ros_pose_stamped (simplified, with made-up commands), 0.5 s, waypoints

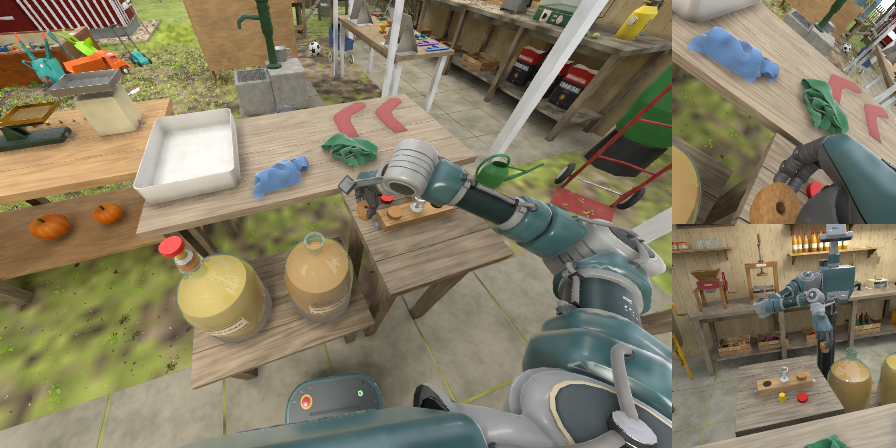R 504 -138 166, -1 1 -100, 99 15 -1, 39, tips 15 20 124, 23 73 125, 5 74 125, -10 42 56, -22 42 51. Base. Camera 127 -14 597, 61 -7 -79, -13 -99 0
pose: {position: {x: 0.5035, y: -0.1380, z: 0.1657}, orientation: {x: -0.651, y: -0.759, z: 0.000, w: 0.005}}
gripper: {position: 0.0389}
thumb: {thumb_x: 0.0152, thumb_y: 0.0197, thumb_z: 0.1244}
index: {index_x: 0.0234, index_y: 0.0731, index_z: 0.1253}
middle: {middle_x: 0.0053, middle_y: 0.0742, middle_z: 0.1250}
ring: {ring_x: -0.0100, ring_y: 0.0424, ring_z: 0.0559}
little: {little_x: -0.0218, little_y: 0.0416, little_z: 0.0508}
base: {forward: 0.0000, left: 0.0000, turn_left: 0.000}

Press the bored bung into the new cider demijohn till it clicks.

pose: {position: {x: 0.4651, y: -0.0304, z: 0.1608}, orientation: {x: -0.651, y: -0.759, z: 0.004, w: 0.003}}
gripper: {position: 0.0243}
thumb: {thumb_x: 0.0210, thumb_y: 0.0679, thumb_z: 0.1023}
index: {index_x: 0.0207, index_y: 0.0472, index_z: 0.1164}
middle: {middle_x: 0.0052, middle_y: 0.0485, middle_z: 0.1150}
ring: {ring_x: -0.0105, ring_y: 0.0419, ring_z: 0.0565}
little: {little_x: -0.0214, little_y: 0.0416, little_z: 0.0507}
base: {forward: 0.0000, left: -0.0001, turn_left: 0.000}
